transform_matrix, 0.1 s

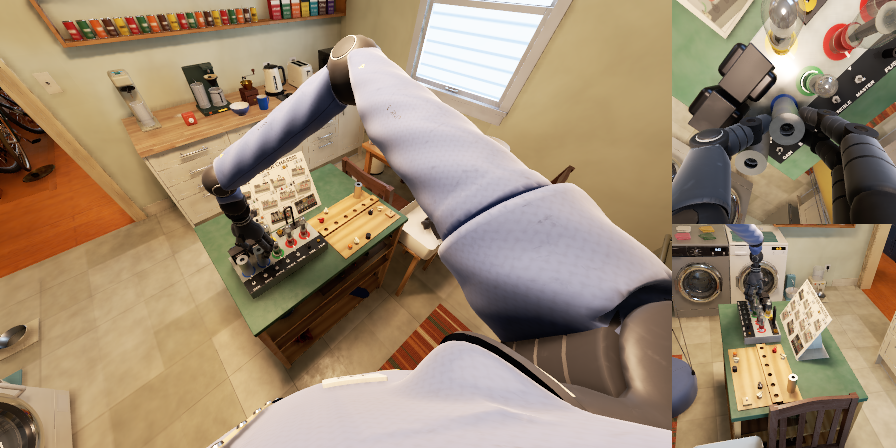R 708 131 979, -1 -3 -100, -44 -90 4, 31, tips 0 -27 176, 15 28 177, -15 27 177. Base. Head -17 49. Camera 149 -10 1720, 62 -20 -76, -29 -96 1
matrix: 0.897 -0.442 -0.012 0.708 -0.442 -0.896 -0.035 0.131 0.004 0.037 -0.999 0.979; gripper: 0.031; thumb: 0.000 -0.027 0.176; index: 0.015 0.028 0.177; middle: -0.015 0.027 0.177
base: 0.000 0.000 0.000
head: -0.294 0.847

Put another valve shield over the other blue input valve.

matrix: 0.897 -0.442 -0.013 0.707 -0.442 -0.896 -0.037 0.131 0.005 0.038 -0.999 0.972; gripper: 0.016; thumb: 0.000 -0.005 0.169; index: 0.015 0.009 0.171; middle: -0.015 0.008 0.171
